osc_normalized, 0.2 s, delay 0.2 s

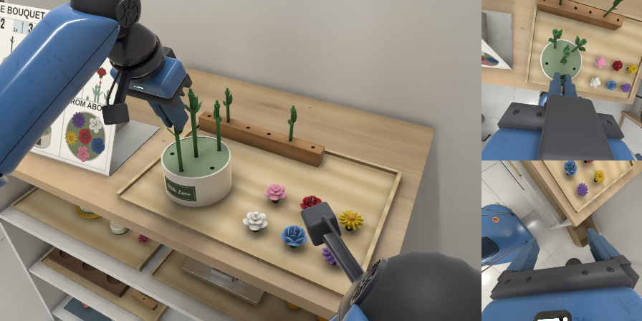R 332 -196 985, 44 19 -88, 84 -42 34, 94. L 505 159 1027, 41 1 -91, 5 -100 1, 9. Base. Camera 90 -211 1375, 67 40 -62, 51 -86 -1

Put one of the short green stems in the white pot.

[0.000, 0.000, 0.000, 0.000, 0.000, 0.000, -1.00, -0.005, -0.001, -0.112, 0.003, -0.014, -0.014, 0.99, 0.000, 0.000, 0.000]
